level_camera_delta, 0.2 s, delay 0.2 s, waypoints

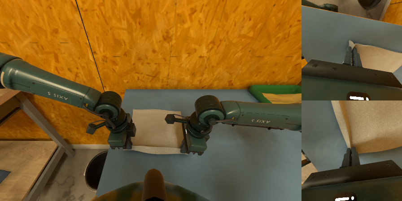R 122 422 217, -13 99 1, 8 0 100, 4. L -84 423 232, 14 99 -1, 7 0 100, 4. Base. Camera 1246, 0 65 76, 100 0 0

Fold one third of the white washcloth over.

R500499501500499500498 L500499500500500499498 B500500500
